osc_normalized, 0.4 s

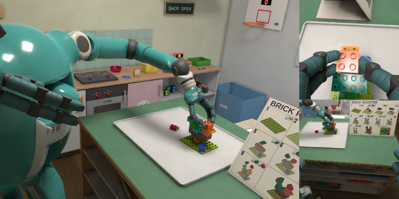R 338 -285 413, 48 75 -46, 85 -53 2, 126, tips 0 -75 146, 12 74 147, -12 74 147. L 554 351 119, 58 -25 -78, -54 -83 -14, 24, tips 0 20 145, 12 -21 146, -12 -22 147. Base. Camera 614 -641 591, -27 89 -38, 95 31 6

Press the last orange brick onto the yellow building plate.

[0.000, 0.000, 0.000, 0.000, 0.000, 0.000, -1.00, 0.000, 0.000, 0.000, 0.000, 0.000, 0.000, 0.000, 0.000, 0.000, -0.004, 0.004, -0.017, 0.000, 0.000, 0.000, 0.85, 0.000, -0.050, -0.037, 0.000, 0.044, -0.026, 0.000, 0.045, -0.026, 0.000, 0.000, 0.000]
